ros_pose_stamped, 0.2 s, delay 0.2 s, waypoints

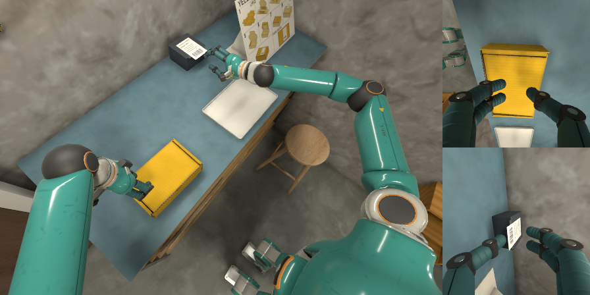R 752 -412 991, 93 -1 -37, 37 -1 93, 30, tips 0 -24 145, 12 23 147, -12 23 146. L 606 71 992, -3 -24 -97, 100 -5 -2, 30, tips 0 24 145, 12 -23 147, -12 -23 146. Base. Camera 383 85 1552, 19 -39 -90, -78 -62 11
right_pose: {position: {x: 0.7519, y: -0.4125, z: 0.9909}, orientation: {x: 0.589, y: 0.579, z: 0.398, w: 0.398}}
right_gripper: {position: 0.0296}
right_thumb: {thumb_x: 0.0000, thumb_y: -0.0240, thumb_z: 0.1454}
right_index: {index_x: 0.0115, index_y: 0.0229, index_z: 0.1467}
right_middle: {middle_x: -0.0115, middle_y: 0.0226, middle_z: 0.1462}
left_pose: {position: {x: 0.6057, y: 0.0709, z: 0.9916}, orientation: {x: 0.719, y: 0.685, z: -0.093, w: 0.076}}
left_gripper: {position: 0.0295}
left_thumb: {thumb_x: 0.0000, thumb_y: 0.0235, thumb_z: 0.1453}
left_index: {index_x: 0.0115, index_y: -0.0232, index_z: 0.1465}
left_middle: {middle_x: -0.0115, middle_y: -0.0230, middle_z: 0.1465}
base: {forward: 0.0000, left: 0.0000, turn_left: 0.000}

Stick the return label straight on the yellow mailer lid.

right_pose: {position: {x: 0.7530, y: -0.4125, z: 0.9898}, orientation: {x: 0.590, y: 0.579, z: 0.398, w: 0.397}}
right_gripper: {position: 0.0305}
right_thumb: {thumb_x: 0.0000, thumb_y: -0.0243, thumb_z: 0.1452}
right_index: {index_x: 0.0115, index_y: 0.0229, index_z: 0.1465}
right_middle: {middle_x: -0.0115, middle_y: 0.0229, middle_z: 0.1463}
left_pose: {position: {x: 0.5971, y: 0.0896, z: 0.9916}, orientation: {x: 0.720, y: 0.685, z: -0.092, w: 0.071}}
left_gripper: {position: 0.0294}
left_thumb: {thumb_x: 0.0000, thumb_y: 0.0238, thumb_z: 0.1454}
left_index: {index_x: 0.0115, index_y: -0.0230, index_z: 0.1461}
left_middle: {middle_x: -0.0115, middle_y: -0.0232, middle_z: 0.1470}
base: {forward: 0.0093, left: -0.0201, turn_left: 0.000}
